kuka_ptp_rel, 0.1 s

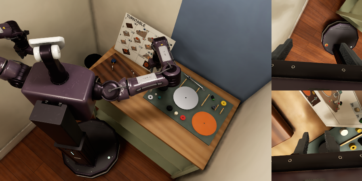R joints 116 69 -131 92 -73 9 83, 459 -439 97, 0 1 -100, 48 -88 -1, 36. L joints 3 132 -12 134 -53 24 136, 328 366 192, 0 0 -100, 0 -100 0, 110. Torso joints 758. Base. Camera -368 -360 1293, 47 2 -88, 15 -99 6

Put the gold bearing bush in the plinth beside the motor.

R: PTP_REL {A1 0.08, A2 1.41, A3 -0.19, A4 -2.96, A5 -0.50, A6 0.25, A7 -4.17}
